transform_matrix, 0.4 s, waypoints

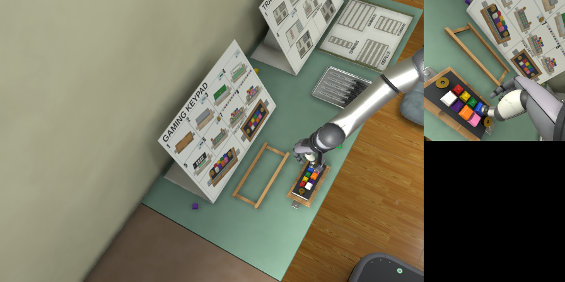R 494 -78 51, -22 1 -97, 97 -6 -22, 11, tips 13 22 105, 13 55 105, 6 37 62, -8 34 56. Base. Camera 273 583 1312, 35 -40 -85, -84 -53 -10
matrix: 0.060 0.973 -0.224 0.494 0.998 -0.058 0.015 -0.078 0.001 -0.224 -0.975 0.051; gripper: 0.011; thumb: 0.013 0.022 0.105; index: 0.013 0.055 0.105; middle: 0.006 0.037 0.062; ring: -0.008 0.034 0.056
base: 0.000 0.000 0.000

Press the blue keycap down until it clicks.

matrix: 0.061 0.973 -0.223 0.494 0.998 -0.060 0.011 -0.079 -0.003 -0.223 -0.975 0.043; gripper: 0.009; thumb: 0.013 0.023 0.105; middle: 0.006 0.037 0.061; ring: -0.008 0.034 0.055
